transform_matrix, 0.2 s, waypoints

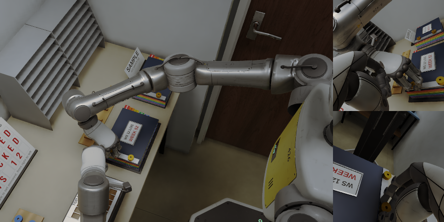R 637 -10 67, 0 0 -100, -95 31 0, 14, tips 16 35 134, 26 66 135, 6 65 135, -11 43 68. L 619 90 160, 13 -23 -96, -49 83 -27, 0, tips 25 -68 94, 24 -58 110, 6 -43 69, -11 -41 63. Base. Camera 346 483 1128, 12 -56 -82, -95 -31 8
right matrix: -0.309 -0.951 0.002 0.637 -0.951 0.309 -0.004 -0.010 0.004 -0.004 -1.000 0.067; gripper: 0.014; thumb: 0.016 0.035 0.134; index: 0.026 0.066 0.135; middle: 0.006 0.065 0.135; ring: -0.011 0.043 0.068
left matrix: -0.864 -0.487 0.132 0.619 -0.504 0.832 -0.233 0.090 0.004 -0.268 -0.963 0.160; gripper: 0.000; thumb: 0.025 -0.068 0.094; index: 0.024 -0.058 0.110; middle: 0.006 -0.043 0.069; ring: -0.011 -0.041 0.063
base: 0.000 0.000 0.000

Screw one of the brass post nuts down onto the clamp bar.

right matrix: -0.426 -0.905 0.004 0.636 -0.905 0.426 -0.003 -0.010 0.001 -0.005 -1.000 0.067; gripper: 0.000; thumb: 0.018 0.058 0.126; index: 0.024 0.057 0.131; middle: 0.006 0.056 0.130; ring: -0.011 0.043 0.066
left matrix: -0.861 -0.489 0.138 0.618 -0.508 0.828 -0.235 0.090 0.001 -0.272 -0.962 0.161; thumb: 0.023 -0.064 0.104; index: 0.023 -0.050 0.075; middle: 0.006 -0.043 0.070
base: 0.001 0.000 0.000
